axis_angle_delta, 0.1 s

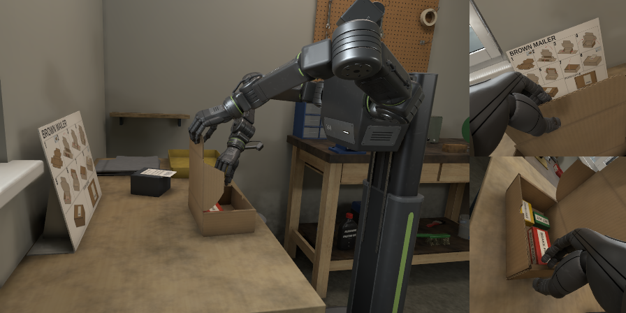R 470 -87 885, 14 1 -99, 54 84 8, 26, tips 13 20 104, 18 59 105, 4 58 106, -10 59 102, -23 61 92. L 589 71 1061, 24 -38 -89, -97 -17 -19, 13, tips 13 -27 105, 18 -52 106, 3 -53 105, -10 -54 102, -23 -54 92. Base. Camera 700 1028 1221, -21 -95 -21, -98 21 5

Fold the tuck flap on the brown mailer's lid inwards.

right position: 0.0 0.0 -0.8; rotation: 0.39 -0.90 0.21 0.1; thumb: 0.0 0.0 0.0; index: 0.0 0.0 0.0; middle: 0.0 0.0 0.0; little: 0.0 0.0 0.0
left position: 0.0 -0.1 -0.4; gripper: 0.3; thumb: 0.0 -0.6 0.0; index: 0.0 0.7 0.0; middle: 0.0 0.5 0.0; ring: 0.0 0.5 0.0; little: 0.0 0.6 0.0
base: 0.0 0.0 0.0
